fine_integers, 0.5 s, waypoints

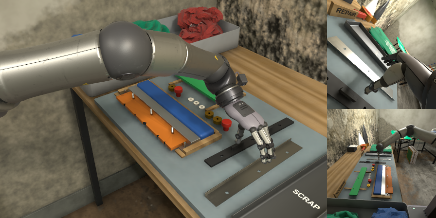R 562 -387 76, 1 -21 -98, 2 -98 21, 81, tips 12 -10 103, 18 89 104, 3 89 105, -10 88 103. Base. Camera 85 -756 582, 44 69 -57, 83 -55 -3
56214,-38700,7631,29316,300,186,8060,1247,-1040,10323,1777,8897,10428,304,8907,10541,-1025,8819,10262,0,0,0

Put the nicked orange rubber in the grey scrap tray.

52947,-33877,8524,30580,1440,-41,5560,1262,655,10459,1767,7358,10554,310,7377,10543,-1017,7470,10251,-6,43,0
